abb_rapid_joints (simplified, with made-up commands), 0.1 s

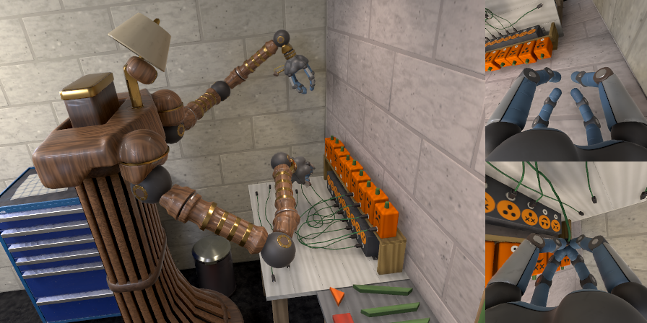R joints 26 61 -84 115 37 -62 -9, 674 194 178, 48 62 -62, -27 78 57, 1, tips 0 -13 176, 17 6 178, 2 8 173, -9 -1 173. L joints 63 93 -54 80 85 -100 -43, 772 535 498, 42 -11 -90, -44 84 -31, 34, tips 0 27 179, 27 0 178, 0 -27 179, -27 0 179. Torso joints 310. Base. Camera 364 -1204 986, 2 90 -44, 99 -7 -10
T_ROB_R: MoveAbsJ [26.0,61.1,-84.1,114.9,37.4,-62.5,-9.1], v10, fine, tool0;
T_ROB_R: g_MoveTo 1.2;
T_ROB_R: Set_thumb [0.0,-13.2,175.7];
T_ROB_R: Set_index [17.2,6.3,178.1];
T_ROB_R: Set_middle [2.2,7.6,173.1];
T_ROB_R: Set_ring [-9.1,-1.4,173.0];
T_ROB_L: MoveAbsJ [62.7,93.1,-53.9,79.9,85.2,-100.3,-42.7], v10, fine, tool0;
T_ROB_L: g_MoveTo 34.5;
T_ROB_L: Set_thumb [0.0,27.1,178.8];
T_ROB_L: Set_index [26.9,-0.2,178.5];
T_ROB_L: Set_middle [0.5,-27.0,179.1];
T_ROB_L: Set_ring [-27.3,0.3,178.5];
Set_torso [310.4];
Set_base [0.0,0.0,0.0];

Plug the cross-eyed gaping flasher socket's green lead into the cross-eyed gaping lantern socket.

T_ROB_R: MoveAbsJ [27.7,59.5,-84.1,120.3,29.4,-70.8,0.2], v300, fine, tool0;
T_ROB_R: g_MoveTo 0.0;
T_ROB_R: Set_thumb [0.0,-0.1,167.7];
T_ROB_R: Set_index [-8.8,0.2,161.2];
T_ROB_R: Set_middle [0.2,-8.3,162.2];
T_ROB_R: Set_ring [6.5,-0.2,162.2];
T_ROB_L: g_MoveTo 34.4;
T_ROB_L: Set_thumb [0.0,26.2,178.1];
T_ROB_L: Set_index [27.2,-0.1,178.6];
T_ROB_L: Set_middle [0.2,-26.7,178.8];
T_ROB_L: Set_ring [-27.0,0.2,178.5];
Set_base [-0.1,0.0,0.0];
